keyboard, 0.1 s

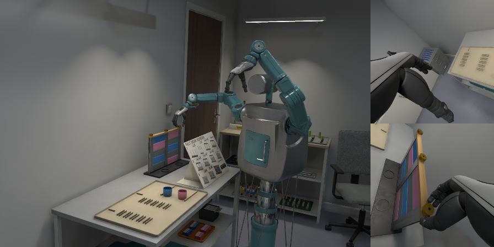R -23 467 2410, 1 100 -1, -90 0 -44, 36, tips 15 21 124, 21 72 125, 4 72 125. L 249 125 1570, 0 100 0, 84 0 54, 96, tips 15 12 123, 21 -106 124, 4 -106 125. Base. Camera 750, 1 18 98, 100 -4 0

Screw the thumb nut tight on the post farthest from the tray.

R> q10
